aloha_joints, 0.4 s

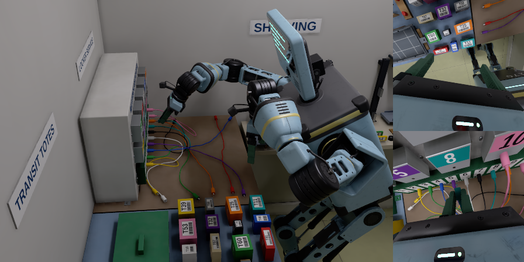R joints 124 44 -85 94 67 -77 53, 662 -244 194, 57 0 -82, -2 -100 -1, 14. L joints 149 49 -76 117 127 -111 49, 356 214 335, 0 0 -100, -48 -88 0, 110. Torso joints 379. Base. Camera 626 1227 1056, -6 -84 -53, -100 8 -1
[2.601, 0.855, -1.329, 2.049, 2.209, -1.933, 0.861, 1.00, 2.171, 0.762, -1.482, 1.643, 1.176, -1.335, 0.931, 0.12, 0.379, 0.000, 0.000, 0.000]

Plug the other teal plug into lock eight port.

[2.598, 0.856, -1.330, 2.050, 2.207, -1.931, 0.861, 1.00, 2.153, 0.727, -1.479, 1.558, 1.165, -1.301, 0.880, 0.00, 0.380, 0.000, 0.000, 0.000]
